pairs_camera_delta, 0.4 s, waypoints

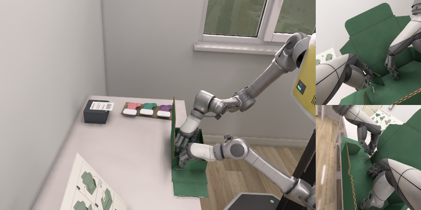R 138 196 1177, -6 85 53, -68 35 -64, 83, tips 11 2 134, 25 101 136, 6 101 134, -11 103 131. L 110 232 1054, -48 61 63, 87 43 24, 0, tips 20 -56 129, 26 -59 137, 6 -45 130, -11 -55 132. Base. Camera 1598, 6 -85 -53

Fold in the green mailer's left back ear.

R: position x=+2 y=+10 z=+9 rotation rx=+1.0 ry=+1.2 rz=-1.0 grip=+1 thumb thumb_x=+0 thumb_y=+0 thumb_z=+0 index index_x=+0 index_y=+0 index_z=+0 middle middle_x=+0 middle_y=+0 middle_z=+1 ring ring_x=-1 ring_y=+0 ring_z=+1 | L: position x=-16 y=-12 z=+20 rotation rx=-3.8 ry=-6.3 rz=+5.4 thumb thumb_x=-2 thumb_y=+9 thumb_z=+1 index index_x=-1 index_y=+5 index_z=-1 middle middle_x=+1 middle_y=-7 middle_z=+4 ring ring_x=+0 ring_y=+0 ring_z=+0 | base forward=+0 left=+0 turn_left=+0.0
